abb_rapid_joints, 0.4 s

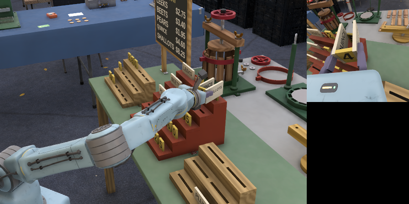R joints 90 64 83 94 -148 18 -103, 601 -453 259, 94 -27 -18, -28 -96 0, 48. Torso joints 435. Base. Camera -555 -861 893, 77 42 -48, 47 -88 -3
MoveAbsJ [90.3,63.6,82.9,93.8,-147.8,18.5,-102.9], vmax, fine, tool0;
g_MoveTo 48.0;
Set_torso [434.5];
Set_base [0.0,0.0,0.0];

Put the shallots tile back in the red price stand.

MoveAbsJ [88.4,59.6,72.9,84.6,-136.4,-7.9,-98.6], vmax, fine, tool0;
g_MoveTo 8.3;
Set_base [-0.1,-0.1,0.0];
